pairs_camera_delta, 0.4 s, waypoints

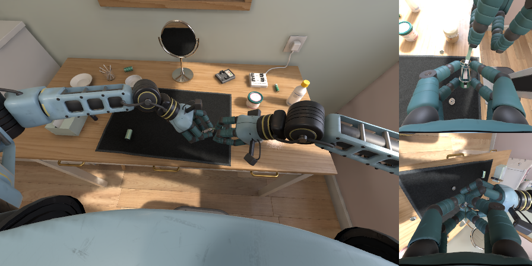R 60 2 486, -68 10 72, -70 -38 -61, 0, tips 19 -7 131, 19 6 130, -19 8 131, -19 -8 131. L 19 -5 541, 70 41 59, -9 86 -50, 14, tips 19 15 130, 19 -15 130, -19 -17 130, -19 16 130. Base. Head 6 60. Camera 618, 0 -49 -87

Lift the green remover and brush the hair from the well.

R: position x=+19 y=+4 z=+19 rotation rx=+36.7 ry=-14.8 rz=-33.0 thumb thumb_x=+0 thumb_y=+2 thumb_z=-1 index index_x=+0 index_y=-3 index_z=-1 middle middle_x=+0 middle_y=-5 middle_z=-1 ring ring_x=+0 ring_y=+5 ring_z=-1 | L: position x=+0 y=+0 z=-1 grip=-14 thumb thumb_x=+0 thumb_y=-15 thumb_z=-6 index index_x=+0 index_y=+26 index_z=-13 middle middle_x=+0 middle_y=+31 middle_z=-17 ring ring_x=+0 ring_y=-32 ring_z=-20 | base forward=+0 left=+0 turn_left=+0.0
